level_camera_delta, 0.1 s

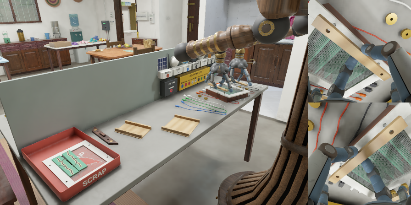R 628 497 1549, 0 100 -2, -88 -1 -47, 17, tips 0 -18 179, 127 0 171, 0 18 178, -127 0 172. L 458 504 1455, 1 100 1, -88 2 -47, 16, tips 0 17 179, 127 0 171, 0 -19 179, -127 0 171. Base. Camera 1397, -1 39 92, 100 3 0

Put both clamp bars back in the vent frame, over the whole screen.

R500508500500500500485t500504498i500500499m500495498r500500499 L500500501500500500485t500495498i500500500m500507497r500500500 B500500500
